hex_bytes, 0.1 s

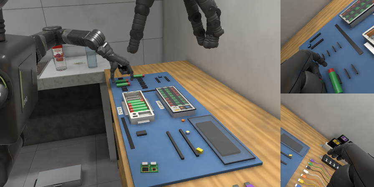R 43 68 343, 0 100 0, 98 0 21, 96, tips 15 -12 123, 21 106 124, 4 106 125, -13 107 122, -28 104 102. L -104 360 974, 0 100 0, -98 0 -22, 51, tips 15 -1 125, 15 -92 125, 6 -44 74, -10 -40 66, -22 -39 60. Base. Camera 407, -2 41 91, 100 5 0

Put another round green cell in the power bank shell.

8008008008008008000008008008008008008008008008008008008008008008008067FD83D80080080083F8017EF800801819800800800800800800800800800800800800800
